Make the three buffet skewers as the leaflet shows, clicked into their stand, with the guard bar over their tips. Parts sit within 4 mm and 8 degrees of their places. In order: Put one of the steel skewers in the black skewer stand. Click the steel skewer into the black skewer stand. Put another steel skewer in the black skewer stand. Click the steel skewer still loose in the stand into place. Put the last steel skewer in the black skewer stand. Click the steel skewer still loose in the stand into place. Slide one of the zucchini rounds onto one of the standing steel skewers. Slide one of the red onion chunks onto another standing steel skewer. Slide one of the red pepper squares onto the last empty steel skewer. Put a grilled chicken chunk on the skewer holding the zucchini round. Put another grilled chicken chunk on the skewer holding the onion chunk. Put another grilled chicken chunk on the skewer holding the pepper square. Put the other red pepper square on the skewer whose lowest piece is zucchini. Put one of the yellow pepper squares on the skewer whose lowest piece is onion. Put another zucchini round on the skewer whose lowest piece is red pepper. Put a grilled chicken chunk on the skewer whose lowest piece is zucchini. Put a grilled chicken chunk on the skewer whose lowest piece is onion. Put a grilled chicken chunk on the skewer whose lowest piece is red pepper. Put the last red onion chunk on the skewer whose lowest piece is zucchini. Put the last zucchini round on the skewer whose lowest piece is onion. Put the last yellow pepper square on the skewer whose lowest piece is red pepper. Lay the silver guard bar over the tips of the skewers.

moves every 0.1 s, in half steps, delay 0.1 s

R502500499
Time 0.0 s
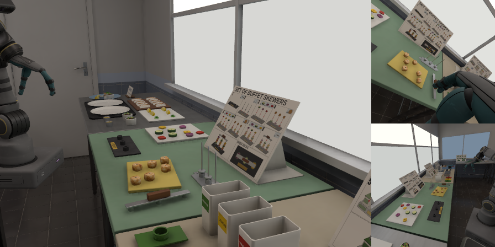C515 R385540502500600500600500496080t513490603i518589604m503590605e322516565

Rm500499500
Ri498500500m500484499
Ri496500500m500463488
Ri496500500m501453468
Ri497500500m502464463
Rm501484473
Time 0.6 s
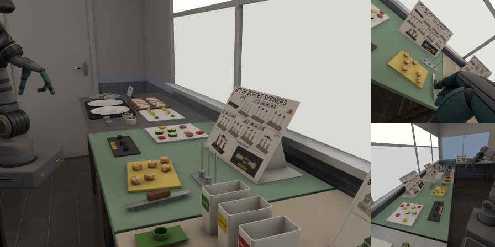C515 R385540502500600500600500496065t513490603i514589604m504545585e322516565

Rm501496488
Rm500498494
Rm500500496
Rm500500497 B500497501
B501491505
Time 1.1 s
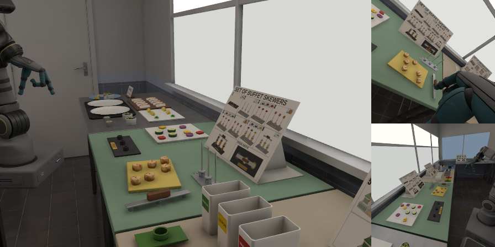C515 R385540502500600500600500496060t513489603i513589604m505536563e322516565

B502481509
B503471514
B504461519
B505453524
B506445527
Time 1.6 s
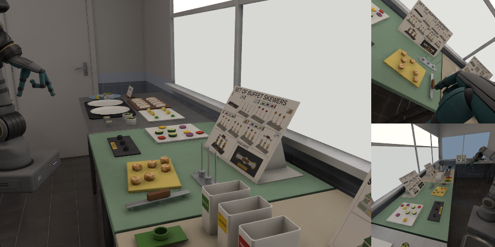C515 R389540492500600500600500500061t513489603i513589604m505537563e323516554

B507439530
B508433533
B508429536
B508426537
B509425537
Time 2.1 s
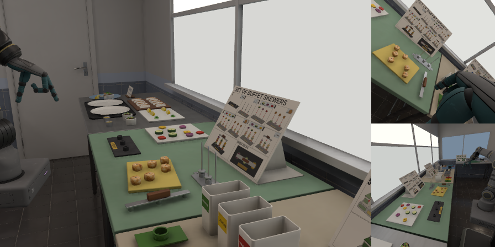C515 R400540469500600500599500511060t513489603i513589604m505537563e327516525

B509425537
B509426537
B508429536
B508434533
B507439530
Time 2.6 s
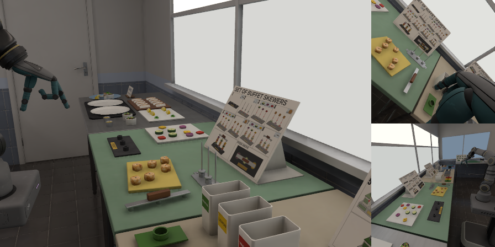C515 R416540444500600500597500524060t513489603i513589604m505537563e337516490

B506446527
B505453524
B504462519
B503471514
B501481509
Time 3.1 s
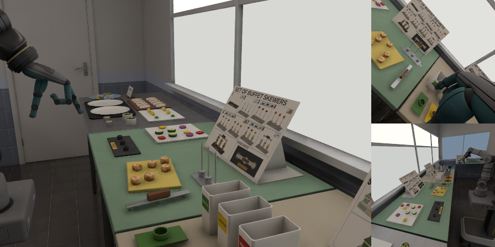C515 R428540428500600500595500532060t513489603i513589604m505537563e346516466

hold
hold
hold
hold
hold
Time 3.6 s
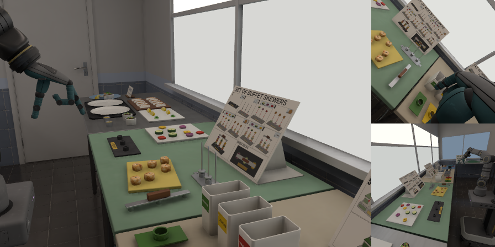C515 R430540427500600500594500533060t513489603i513589604m505537563e348516462

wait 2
R504500500
R520502503501504502500
R548504509499514503500
R589510519500524504500
R632518533500536504500
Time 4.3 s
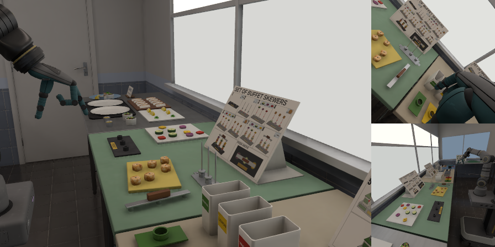C515 R433540427499600500595501530060t513489603i513589604m505537563e349516462

R675532551504544503500
R711548573508552498500
R736568598518556491500e640532508
R748588621528556485500e644546508
R746604638539556480500e642560505
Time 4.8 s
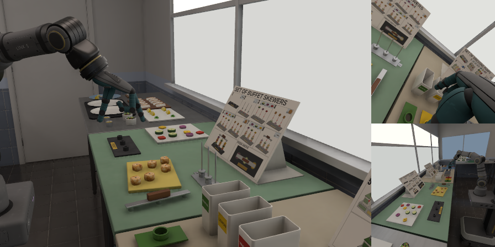C515 R467547439499600505600501501060t513489603i513589604m505537563e369518463

R730614647552552478500e637572508
R704614649560550476500e624580508
R671608639563544478500e606582508
R637594620562540481500e584576506
R604574595553532486500e565564504
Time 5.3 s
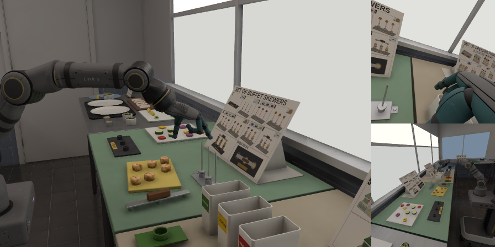C515 R507567465516593534595495468060t513489603i513589604m505537563e394531464

R571552567542524489500
R541530540
hold
hold
hold
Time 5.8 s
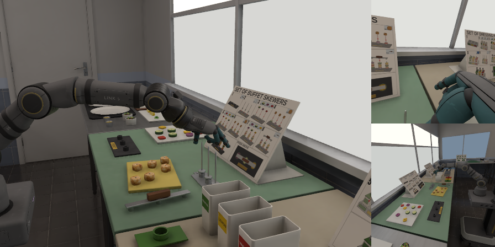C515 R518575476526583550590499456060t513489603i513589604m505537563e403540465

hold
R502502499t500501500i500499500
R502506499t500506501i500494501
R503514501500498500500t500512501i500489501
R504522503498496501500t500515501i500485501
R505532506496492500500t500513500i500486500
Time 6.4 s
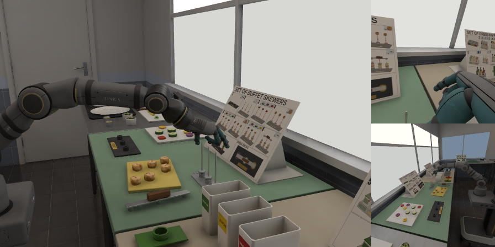C515 R519576477526582550590498456051t513495604i513582605m505537563e403540465

R506540508494488501500t500512500i500488500
R507550510490486503500t500505500i500495500
R508556511490484503500t501516498i501485498m500500498
R511562512488482504500t500503500i500498500m500500499
R511562512488482504500t500510499i500490499m500500499
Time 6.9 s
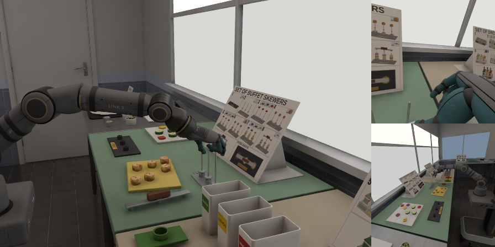C515 R520584478522585549593498462026t513512604i513565605m505537562e406543465

R511564512488480504500t499496501i499505501m500500501
R509564513488482504500
R508560511490482503500
R507556510490484503500i500503500
R506546508492486502500
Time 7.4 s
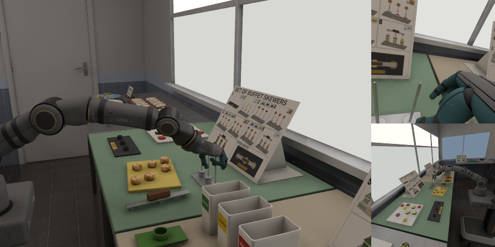C515 R521595480514588544596498474024t512514605i513564605m505537562e410551464

R505538504494490501500
R504528503
R501520502
hold
hold
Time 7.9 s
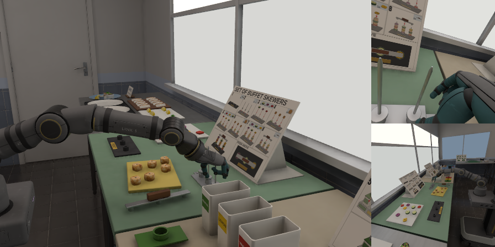C515 R522603481511590542598498480025t512513605i513566605m505537562e413556464

hold
hold
R500498500500504500500
R497496499498510501500
R496494500498518501500
R491492500498528501500
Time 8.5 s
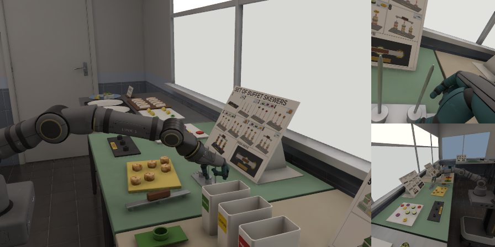C515 R522603481511590542598498479025t512513605i513566605m505537562e413556465

R489492501500536500500
R488492502500542500500
R488494502500544500500
R490498503500546500500
R493502504498544501500
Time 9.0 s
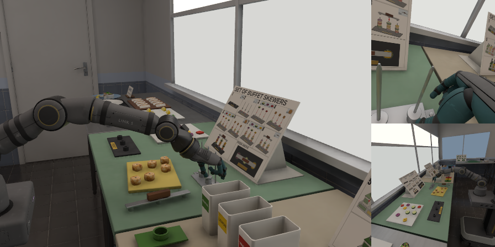C515 R521602482519590538591498458025t512513605i513566605m505537562e409549471

R498504505498542501500
R500504504498534501500
R500504504500526500500
R499502503500516500500
hold
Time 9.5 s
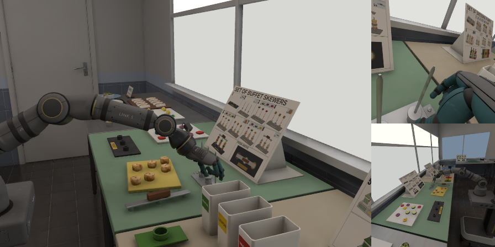C515 R520603482527591532578499437025t512513605i513566605m505537562e408549481

R500500500
hold
hold
hold
R502512504
R506522508
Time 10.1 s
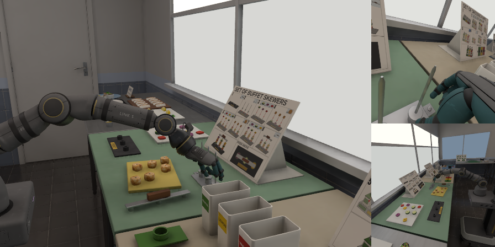C515 R520603483529591531575498434025t512513605i513566605m505537562e408550482

R508534511
R511536512
R508532511
R507526510t501504500i500497500
R505516506t501506500i500492500
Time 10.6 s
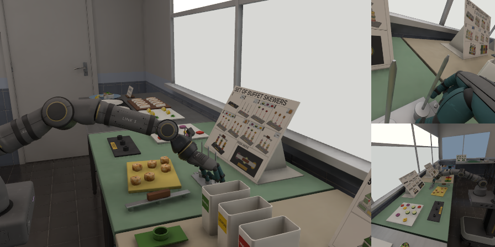C515 R521609484528591531575499434025t512513605i513566605m505537562e409554483

R504510503t500507500i500489500
R503504501500502500500t500506500i500495500
Rt500505500i500495500
Rt500502499i500498499
Rt500505498i500494498m500500499
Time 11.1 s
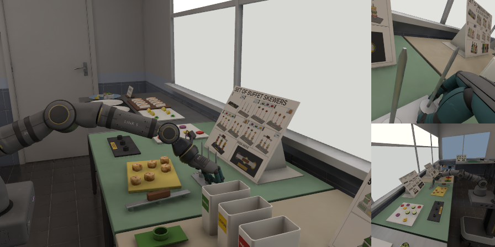C515 R522611485529591531575499434014t513521605i513557606m505537562e410556484

Rt500509497i501490497m500500497
Ri501491498
R499496498t501509498m500500497
R499482498m500500497
R499462498
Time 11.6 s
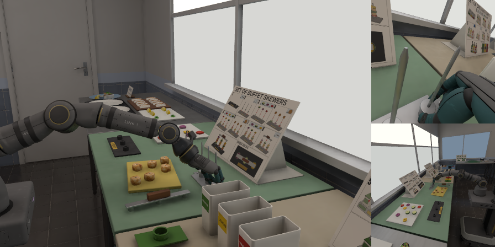C515 R522611485529591530575498434012t512522604i513555605m505537559e410556484

R498424501500498500500m500500497
R496390505500496500500
R489362510500488500500
R481350519500482500500m500500498
R466352534500476500500
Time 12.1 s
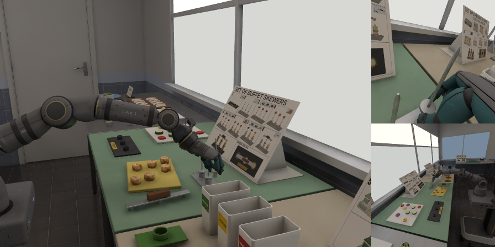C515 R522598486528591531576498435012t513522604i513555605m505537556e409552482

R451360548500474500500
R431382567500472500500m500501498
R416406585500472500500
R402438598500472500500
R394466607500472500500
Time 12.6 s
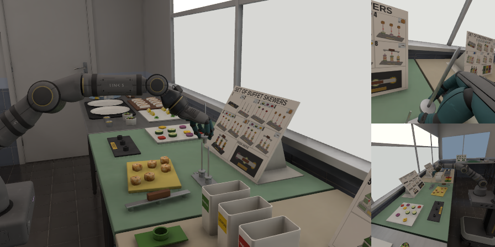C515 R513573495523591535585498448012t513522604i513555605m505538553e400539482

R391494611501472502500
R390514614501472502500
R392526613501472502500
R393532614501472502500
R395536615501472502500
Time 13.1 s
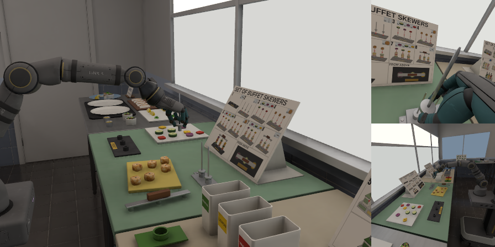C515 R493571516517591539593498464012t513522604i513555605m505538552e384526484

R396536617501472502500
R399538618498472501500
R400536620498472501500
R404538622500472500500
R406536623500472500500
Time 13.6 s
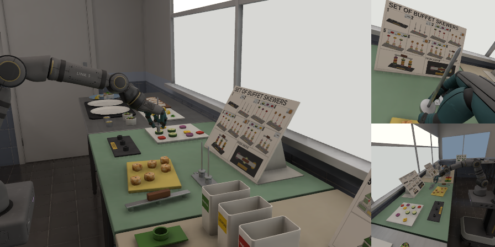C515 R474578538510591541598498481012t513522604i513555605m505538552e374522486

R409538624501474502500
R410538626501474502500
R414538628501472502500
R414536630500472500500
R417536631500472500500
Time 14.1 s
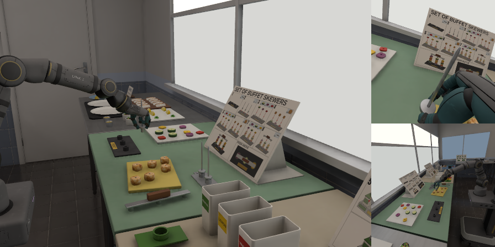C515 R456585562502591542600498498012t513522604i513555605m505538552e371523492

R418536633500472500500
R421538634500472500500
R421538634500472500500
R423540635502472499500
R423540633503474501500
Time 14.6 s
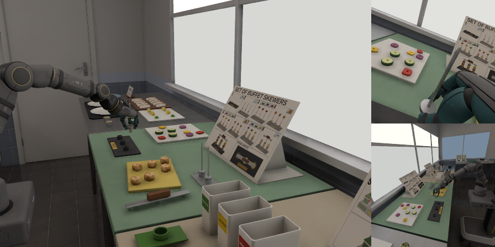C515 R441592587495591541599498516012t513522604i513555605m505538552e371529502

R423544630503476501500
R429546623503480501500
R442544600502486499500
R458540571
R476526540
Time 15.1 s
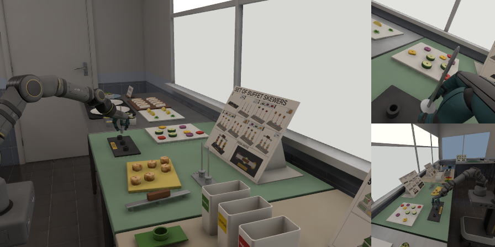C515 R428600611489591540595498530012t513522604i513555605m505538552e371540515

R488514520500498500500
R497504506
hold
hold
hold
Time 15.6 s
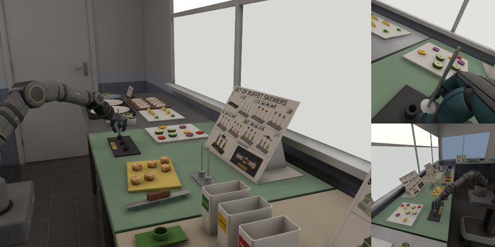C515 R424604616488591540595498532012t513522604i513555605m505538552e371545518

hold
hold
R501498497
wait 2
R500498509
R497498520
R494502528
R493504531
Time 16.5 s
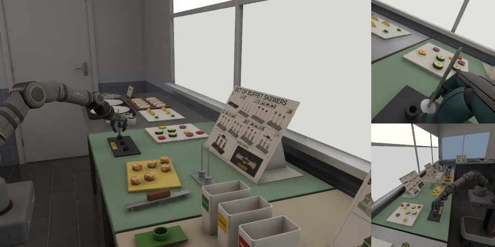C515 R424603617488591540595498532012t513522604i513555605m505538552e371546519

R494506523
R497506515
R499510507
R501514502
R500518500
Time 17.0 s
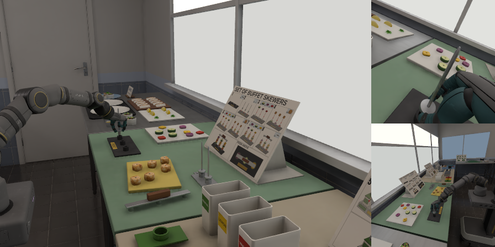C515 R423605621488591540595498532012t513522604i513555605m505538552e372551522

R502522499
R501520497
R501518497t501506499i501493498
R501512497t500502500i500498500
R502508499t500499500i500501500
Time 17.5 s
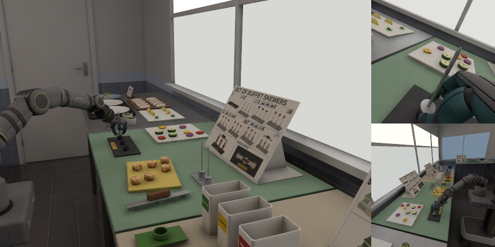C515 R423609622488591540595498532012t513521604i513555605m505538552e372552522

Rt500499500i500502500
Rt500498500i500502500
R501500497t500498500i500502500
hold
Ri500502500m500499503
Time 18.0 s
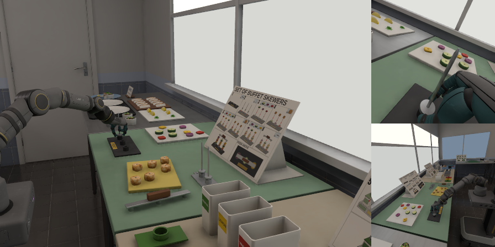C515 R423610622488591540595498532016t513519604i512558605m505538552e372552523

Ri500502500m500500505
Rm500500506
R502490499501500502500m500500505
R502484499500500504500t500503500i500497500m500499506
R502478499t500508500i500491500
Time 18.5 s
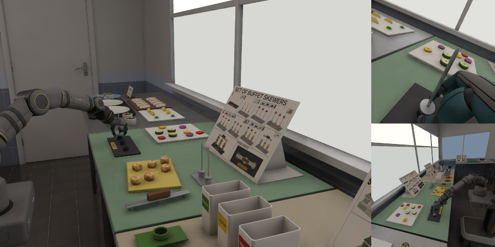C515 R423610622488591540595498532018t512518604i512561605m505537558e372552522

R500478500t500502500i500498500m500500502
Rt501506499i501494499m500500499
Rt501510498i502491498m500500497
R499500498t501510498i501491498
R500508500t500500501i500499501m500500501
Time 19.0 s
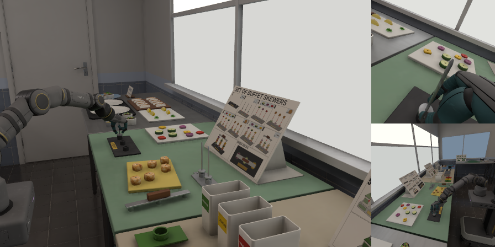C515 R423607622487591540595500532005t513526604i513552605m505536561e372552522

R500514500t499495501i499504501
R501518502t500499500i500499500
R499522503t500506498i501493498m500500498
R499526503t500507498
R499528503m500500497
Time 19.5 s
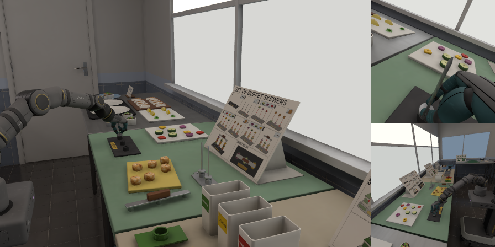C515 R423607622487590541595499532001t514529603i514549604m505536561e372553522

Rm500500497
Rt499505499
R501524502498500501500m500500497
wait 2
R501508502m500500498
R501486502t499500500i500502500m500500501
